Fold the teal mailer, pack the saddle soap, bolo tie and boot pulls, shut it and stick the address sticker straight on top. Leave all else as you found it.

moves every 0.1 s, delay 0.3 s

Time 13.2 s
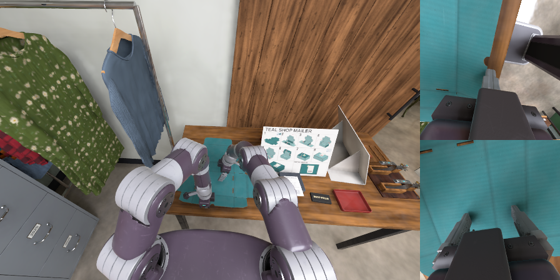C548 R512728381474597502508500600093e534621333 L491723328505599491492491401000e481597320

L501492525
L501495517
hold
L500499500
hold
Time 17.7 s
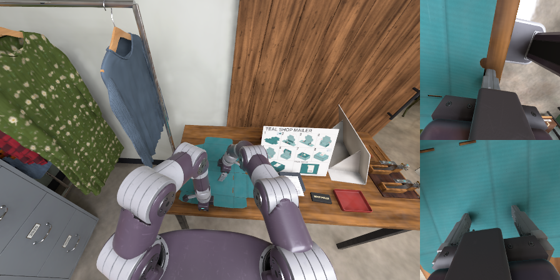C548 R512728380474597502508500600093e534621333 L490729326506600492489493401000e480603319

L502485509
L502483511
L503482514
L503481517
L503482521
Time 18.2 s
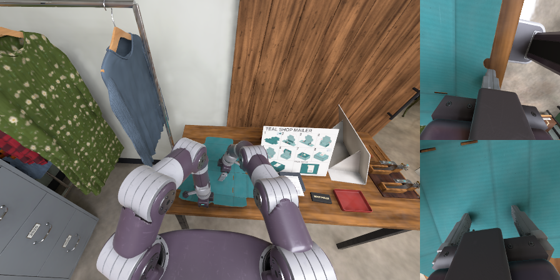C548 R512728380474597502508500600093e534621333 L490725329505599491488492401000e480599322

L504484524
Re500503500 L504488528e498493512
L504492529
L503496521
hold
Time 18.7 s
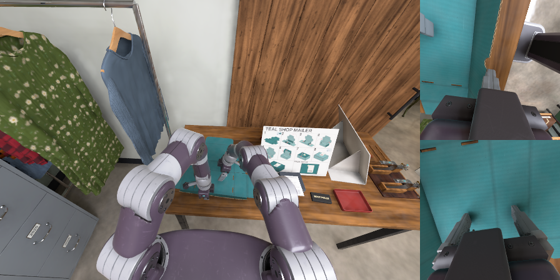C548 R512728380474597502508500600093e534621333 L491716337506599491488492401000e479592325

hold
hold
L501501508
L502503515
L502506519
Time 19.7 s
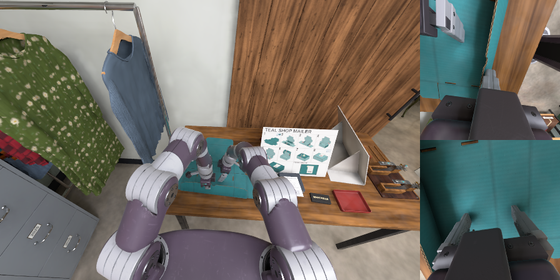C548 R512730380474597502508500600093e534622333 L493718352506599492489493401000e478597330

L499491501504501503500
L497480502507501507519
L494469500508501509500
L488464495508501509510
L474470483508501509500
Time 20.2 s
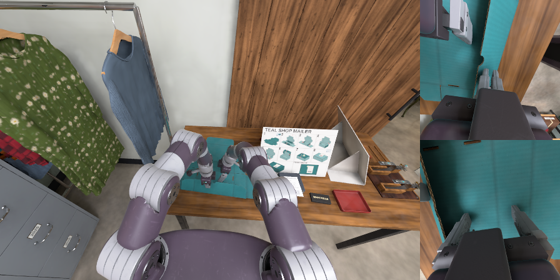C548 R512729380474597501508501600093e534622333 L493721355506600492489493401009e478599331

L462481473508501509510
L455492468508500509500
L453499467508500510509
L453504467507501510500
L453508468507501509506
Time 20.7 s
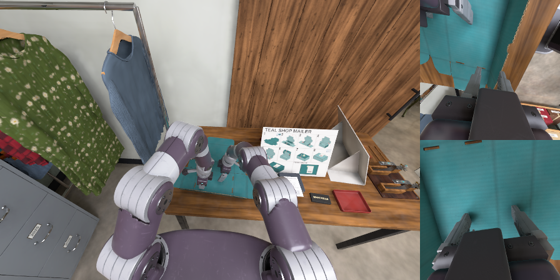C548 R512730380474597501508501600093e533622333 L483706350490599508486507401039e478584322

L455515471507500508500
L458523476505500507500
L469532487503500505500
L482537497
L491535503e499532520
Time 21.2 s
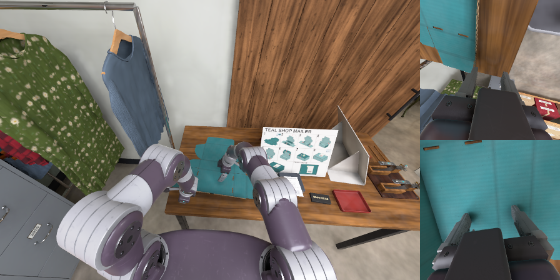C548 R512730380474597501508501600093e534623333 L462708336477595520484517403054e466588303

L495527504
L498515503
L500504501
hold
hold
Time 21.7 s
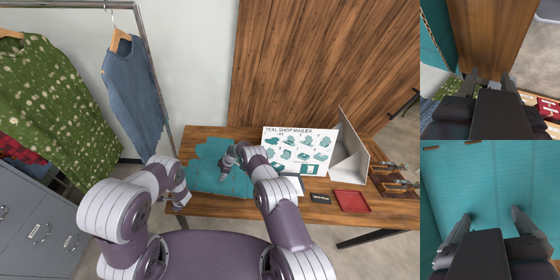C548 R512728380474597502508500600093e534621333 L450725333472593523483519403054e463602308

L499500522500503499500e497501517
L499501542500506499500
L502501543500504497500
L508499533500502494500
L515498525499500493500
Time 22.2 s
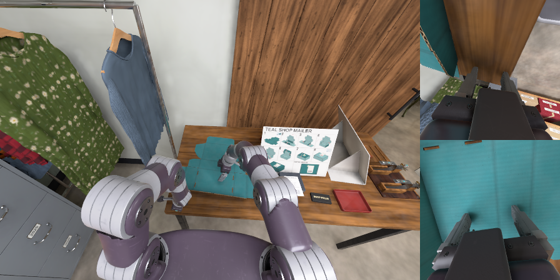C548 R512728380474597502508500600093e534621333 L450726334472593524482519404054e463604311

L520499521499500494500
L525499516500500495500
L527499511500500497500
L530499505500500498500
L533500499
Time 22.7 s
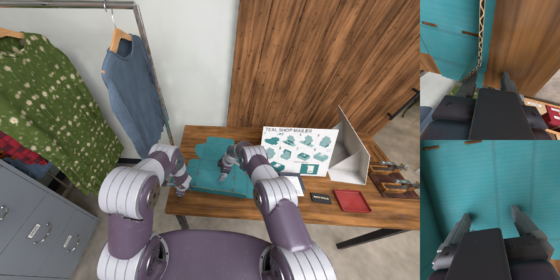C548 R512728380475597502508500600093e534621333 L454727352481595524480520404053e462604322

L534500494
L533499491
L531499491
L527500491500501500460
L518500494500500500460
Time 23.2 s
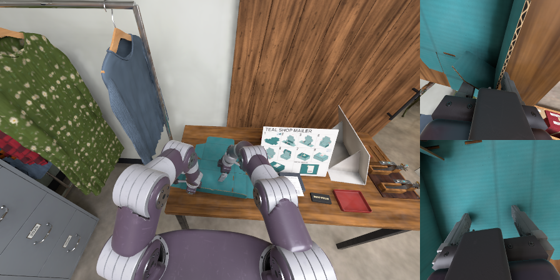C548 R512728380474597501508501600093e534621333 L471727355485596524481520404054e473604323

L510500496500500500460
L505499498500500500492
L504499498500501500492
L503499499500502500492
hold
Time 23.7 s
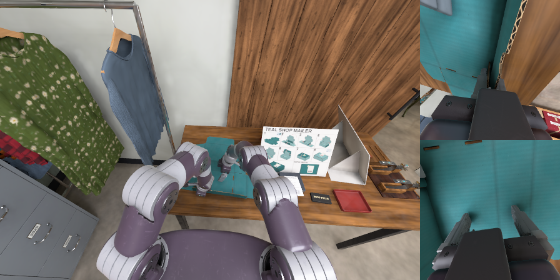C548 R512728380474597501507500600094e534621333 L482727351484596524481520404016e482604321

hold
L502499500500502501538
hold
hold
hold
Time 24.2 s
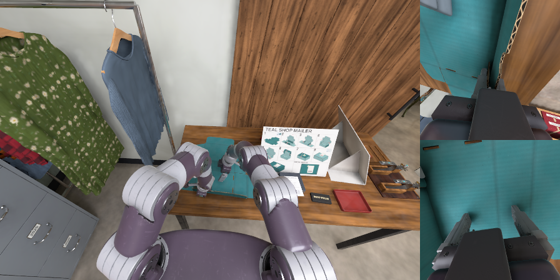C548 R513729380475597501507501600094e534621333 L482727351484596523482520404016e482604321

hold
hold
L500498499
L501490497
L503481495
L505470493
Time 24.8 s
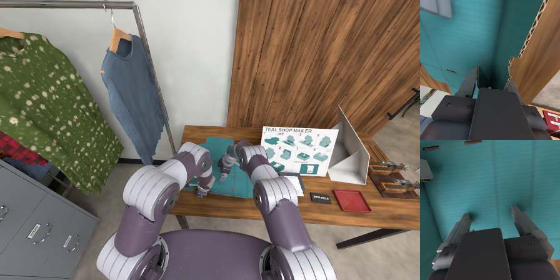C548 R512728380474597501507501600094e534621333 L482726351484596524480520404054e483604321

L504462492
L498456496499500500500
L490455503497499501500
L477464515497499502500
L467478526497499503493
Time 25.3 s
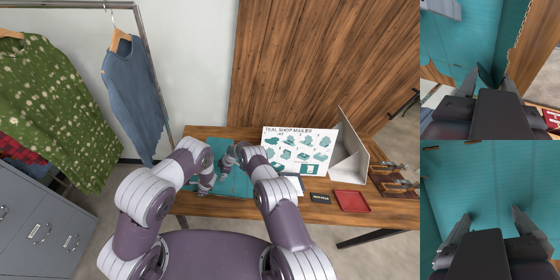C548 R512728380474597501507501600094e533621333 L484715349484596524480521404055e483593318

L462491534497499504500
L463500538496498505488
L467507541497498505500
L471512543497499504488
L475516544497499502500
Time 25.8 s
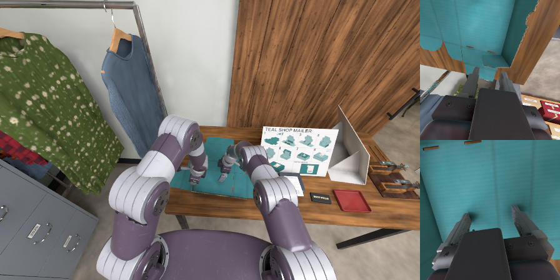C548 R512728380474597501507500600094e534621333 L473700358481596520480516403047e475579324

L479520544497499500487
L482523544497499499500
L483525544497499500491
L485526542497499500500
L488527537498499501500
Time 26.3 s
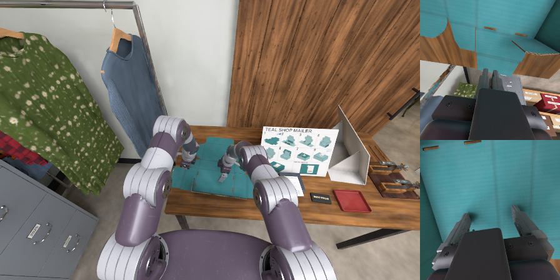C548 R512728380475597501507500600094e534621333 L459707380476596512482508402009e465592337

L493528527498499501500
L498528517498500500500
L501523507499500499500
L502517500501500499500
L502509499
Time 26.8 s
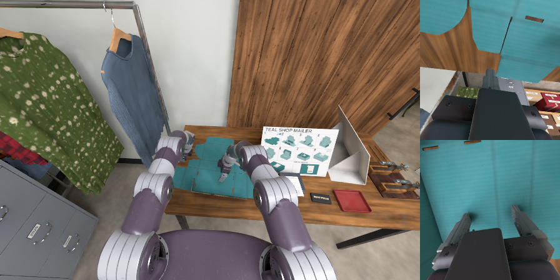C548 R512728379475597501507500600094e534621333 L453721400476597504484500401000e460622342

L501503499
hold
hold
hold
hold
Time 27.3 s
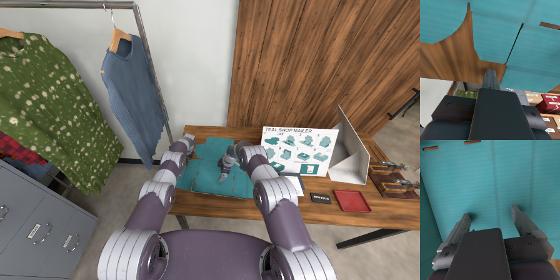C548 R512728380475597501507501600094e534621333 L453728401477597503484500401000e460637340

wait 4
R499510498 L499500494501500498500
R498513498 L498501489501499496500
R499514498 L498504490
L499508496
hold
hold
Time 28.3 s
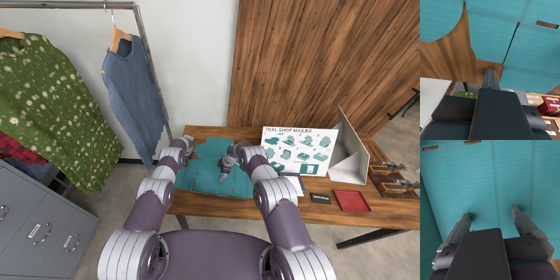C548 R512729380475597501507501600094e534622334 L453728400479598505484501401000e459631342

L507503501
L513502501
L516501500
L513501499
L509501500
